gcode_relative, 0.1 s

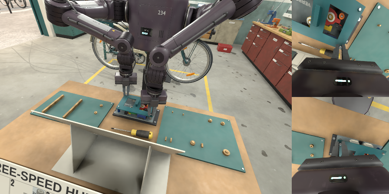R 310 -83 72, 0 0 -100, -34 94 0, 8. L 418 85 73, 1 0 -100, -33 94 0, 8. Base. Camera 908 144 548, -78 -15 -61, -25 97 8

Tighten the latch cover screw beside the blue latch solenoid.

T1 G91 G1 X0.0 Y0.0 Z0.0 A0.0 B0.0 C0.0 S22.9
T2 G91 G1 X0.0 Y0.0 Z0.0 A0.0 B0.0 C0.0 S15.1
